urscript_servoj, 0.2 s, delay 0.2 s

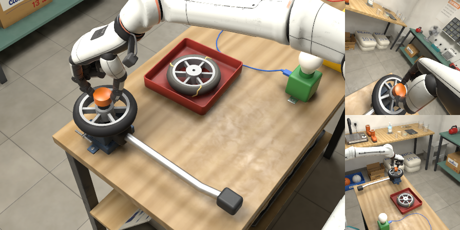R joints -7 22 80 3 51 -41, 743 150 163, -1 0 -100, 90 44 -1, 21, tips 21 37 176, 21 95 177, 9 64 89, -14 60 79, -31 60 72. Torso joints 421. Camera 171 565 878, 42 -49 -76, -77 -64 -1
servoj([-0.1238, 0.3835, 1.4017, 0.0528, 0.8913, -0.7148])
rq_move(215)
set_thumb([0.021, 0.037, 0.176])
set_index([0.021, 0.095, 0.177])
set_middle([0.009, 0.064, 0.089])
set_ring([-0.014, 0.060, 0.079])
set_little([-0.031, 0.060, 0.072])
set_torso([0.421])

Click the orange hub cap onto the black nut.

servoj([-0.1271, 0.3840, 1.4197, 0.0630, 0.8675, -0.7109])
rq_move(245)
set_thumb([0.024, 0.068, 0.166])
set_index([0.026, 0.065, 0.168])
set_middle([0.009, 0.064, 0.090])
